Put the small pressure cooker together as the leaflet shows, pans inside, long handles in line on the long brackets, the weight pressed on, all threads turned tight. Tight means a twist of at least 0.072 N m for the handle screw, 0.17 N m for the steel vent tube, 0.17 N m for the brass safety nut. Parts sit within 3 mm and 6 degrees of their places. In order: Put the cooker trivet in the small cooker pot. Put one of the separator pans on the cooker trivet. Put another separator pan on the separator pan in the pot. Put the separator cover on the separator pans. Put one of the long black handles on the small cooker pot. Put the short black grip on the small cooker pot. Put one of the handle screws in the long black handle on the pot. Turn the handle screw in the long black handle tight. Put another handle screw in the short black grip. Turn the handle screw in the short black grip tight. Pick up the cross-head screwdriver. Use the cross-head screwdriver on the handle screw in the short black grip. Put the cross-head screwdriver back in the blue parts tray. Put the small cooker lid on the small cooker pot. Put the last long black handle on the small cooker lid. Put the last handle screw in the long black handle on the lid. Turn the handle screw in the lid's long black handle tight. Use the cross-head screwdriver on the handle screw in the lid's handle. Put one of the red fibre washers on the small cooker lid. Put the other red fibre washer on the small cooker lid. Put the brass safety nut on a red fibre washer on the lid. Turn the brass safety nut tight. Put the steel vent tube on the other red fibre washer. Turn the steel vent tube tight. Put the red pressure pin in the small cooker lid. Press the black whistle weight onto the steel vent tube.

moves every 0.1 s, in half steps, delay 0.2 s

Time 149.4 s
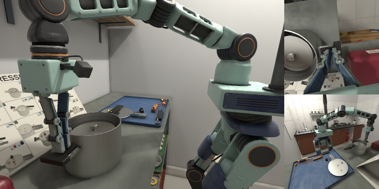C513 R456547330500600499466499406008e515459391

R500500500502618499500
R500500500500618500500
R500500500500618500500
R500500500502618499500
R500500500502616499500
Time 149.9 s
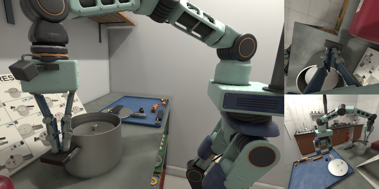C513 R456547330500600499400500502008e518455388

R500500500502616499500
R500500500500618500500e505492487
R500500500500616500500
R500500500500616500500
R500500500502618499500
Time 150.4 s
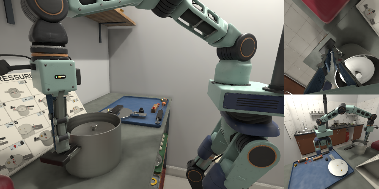C513 R456547330500600499448500586008e520452384

R500500500502618499500
R500500500500618500500
R500500500501616502500
R500500500500618500500
R500500500500618500500e509496484
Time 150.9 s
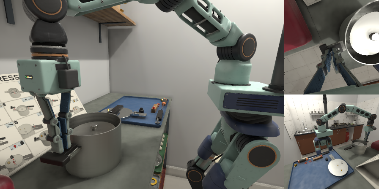C513 R456548330500600500555500584008e524450378

R500500500500616500500
R500500500502618499500
R500500500502620499500
R500500500501618502500
R500500500501590502500
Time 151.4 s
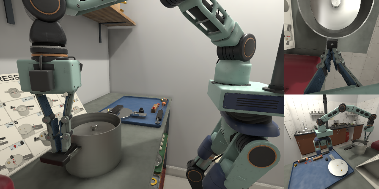C513 R456548330501600500599499486008e527450373

R500500500500542500500
R500500500500510500500
hold
hold
hold
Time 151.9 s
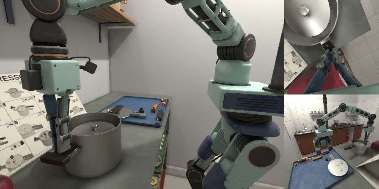C513 R456548330500600500585500447008e528449371

hold
hold
R500502500
hold
hold
R500502500500500500510
R500502500500500500508
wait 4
R500498500500474500500
R500498500500426500500
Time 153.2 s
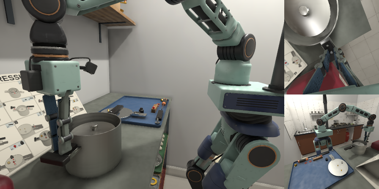C513 R456548330500600500585500448016e528449371

R498500501500394500500
R498500501500382500500
R500500500500382500500e484504526
R499500498500382500500
R500500500500382500500
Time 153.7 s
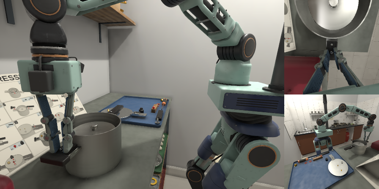C513 R456548330500600500593500537016e525450375

R500500500500382500500
R500500500500382500500
R500500500500382500500
R500500500500384500500
R500500500500382500500
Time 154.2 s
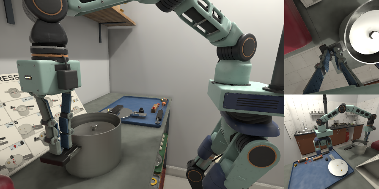C513 R456548330500600500507500600016e522451380

R500500500500380500500
R500500500500382500500e486514522
R500500500500382500500
R500500500500382500500
R500500500500382500500
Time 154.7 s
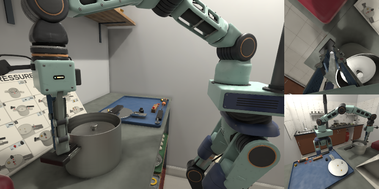C513 R456548330500600500419500558016e519454386

R500502500500382500500
R500502500500382500500
R500500500500384500500
R500500500500384500500
R500500500500382500500e489518515
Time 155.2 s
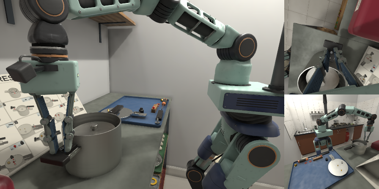C513 R456548330500600500412500452016e517457389

R500500500500380500500
R500500500500384500500
R499500498498410501484
R500500500498456501500
hold
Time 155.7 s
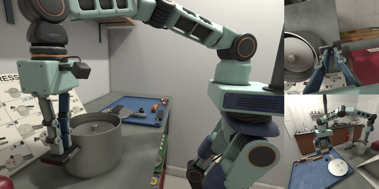C513 R456547330500600500508500400015e514461392

hold
hold
hold
R500500500502528499500
R500500500502574499500
